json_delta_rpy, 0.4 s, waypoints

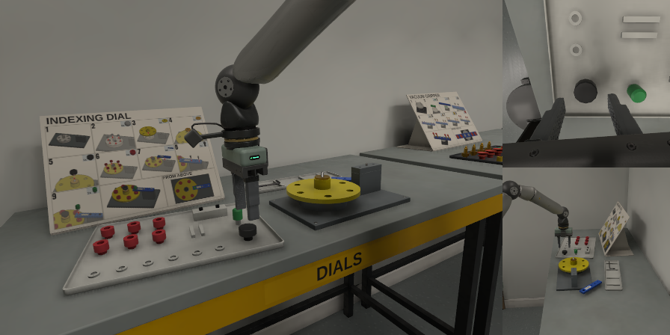R 380 -453 68, -1 0 -100, -5 -100 0, 54. Camera 587 10 260, -42 -88 -22, -89 44 -6

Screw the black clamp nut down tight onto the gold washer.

{"arm": {"position": {"x": 0.8, "y": 0.2, "z": -39.6}, "rotation": {"roll": -0.1, "pitch": -0.2, "yaw": 0.2}}}
